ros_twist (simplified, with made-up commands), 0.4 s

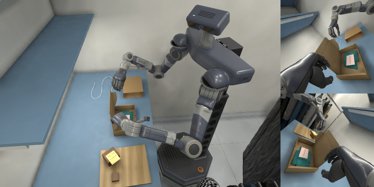R 511 -206 176, 23 26 -94, 54 77 34, 30, tips 15 24 124, 22 69 125, 5 69 125, -13 69 122, -27 71 110. L 556 117 178, 15 -31 -94, -28 89 -35, 29, tips 15 -25 124, 21 -69 126, 3 -69 126, -13 -70 122, -27 -71 109. Base. Camera 576 809 1026, -15 -73 -67, -97 23 -3

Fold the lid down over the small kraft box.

right_twist: {linear: {x: 0.065, y: -0.010, z: -0.011}, angular: {x: 0.82, y: 1.10, z: -0.42}}
right_gripper: {position: 0.030}
right_thumb: {thumb_x: 0.000, thumb_y: 0.000, thumb_z: 0.000}
right_index: {index_x: 0.000, index_y: 0.000, index_z: 0.000}
right_middle: {middle_x: 0.000, middle_y: 0.000, middle_z: 0.000}
right_ring: {ring_x: 0.000, ring_y: 0.000, ring_z: 0.000}
right_little: {little_x: 0.000, little_y: 0.000, little_z: 0.000}
left_twist: {linear: {x: 0.064, y: -0.008, z: -0.013}, angular: {x: -0.49, y: 1.28, z: 0.42}}
left_gripper: {position: 0.029}
left_thumb: {thumb_x: 0.000, thumb_y: 0.000, thumb_z: 0.000}
left_index: {index_x: 0.000, index_y: 0.000, index_z: 0.000}
left_middle: {middle_x: 0.000, middle_y: 0.000, middle_z: 0.000}
left_ring: {ring_x: 0.000, ring_y: 0.000, ring_z: 0.000}
left_little: {little_x: 0.000, little_y: 0.000, little_z: 0.000}
cmd_vel: {linear: {x: 0.000, y: 0.000}, angular: {z: 0.000}}
